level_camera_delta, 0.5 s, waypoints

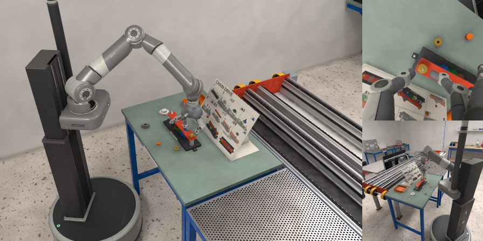R 60 1229 1549, 0 100 0, -80 0 60, 34, tips 0 -30 176, 30 125 157, 0 27 178, -30 123 159. Base. Camera 1352, 0 60 80, 100 0 0

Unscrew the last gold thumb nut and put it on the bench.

R500527500500499499501t500501500i500500500m500499500r500502498 B500500500
